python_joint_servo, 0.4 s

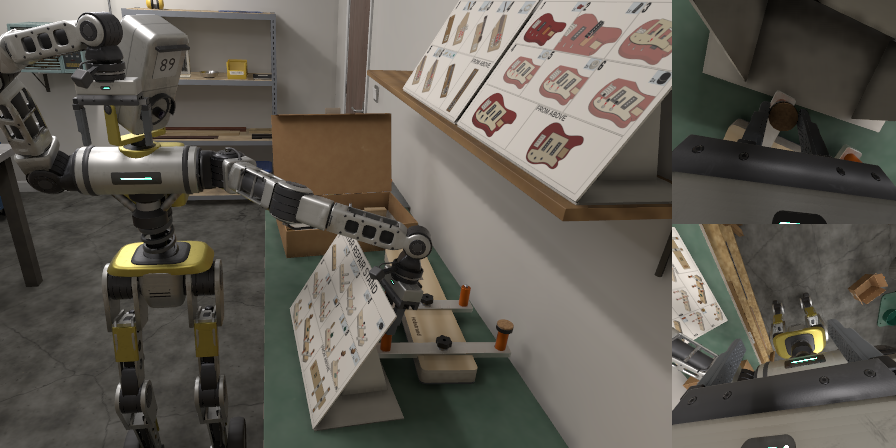R joints 157 6 -104 76 -25 102 -111, 277 20 512, 0 0 -100, 0 -100 0, 110. L joints 93 27 108 47 -98 -91 -153, 421 584 122, 5 -25 -97, -98 -18 0, 37. Torso joints 475. Base. Camera 1285 326 783, -90 14 -42, 13 99 4
right.servo_j([2.733, 0.108, -1.809, 1.333, -0.433, 1.789, -1.930])
right.gripper.move(0.110)
left.servo_j([1.623, 0.472, 1.878, 0.821, -1.712, -1.592, -2.662])
left.gripper.move(0.037)
torso.move(0.475)
base.move(0.000, 0.000, 0.000)

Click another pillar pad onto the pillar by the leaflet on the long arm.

right.servo_j([2.726, 0.092, -1.811, 1.311, -0.434, 1.796, -1.935])
left.servo_j([1.579, 0.493, 1.902, 0.778, -1.696, -1.575, -2.646])
left.gripper.move(0.027)
torso.move(0.474)
